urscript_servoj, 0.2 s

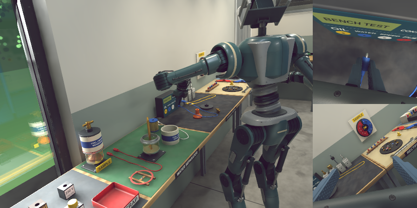R joints -50 -1 46 139 110 -46 125, 279 -341 188, 96 26 -7, 22 -91 -34, 110. L joints 51 70 -69 123 -129 80 -96, 412 325 76, 30 16 -94, 49 -87 1, 14. Torso joints 465. Base. Camera -924 919 567, 90 -30 -31, -34 -93 -10
servoj([-0.8651, -0.0125, 0.8089, 2.4280, 1.9131, -0.8005, 2.1894]) # right
rq_move(0) # right
servoj([0.8887, 1.2162, -1.2126, 2.1383, -2.2570, 1.3965, -1.6770]) # left
rq_move(224) # left
set_torso([0.465])
set_base([0.000, 0.000, 0.0000])

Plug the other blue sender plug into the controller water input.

servoj([-0.8652, -0.0128, 0.8093, 2.4278, 1.9141, -0.8012, 2.1885]) # right
servoj([0.8578, 1.1706, -1.2270, 2.0731, -2.3040, 1.3905, -1.5988]) # left
rq_move(254) # left
set_base([0.000, 0.000, -0.0001])
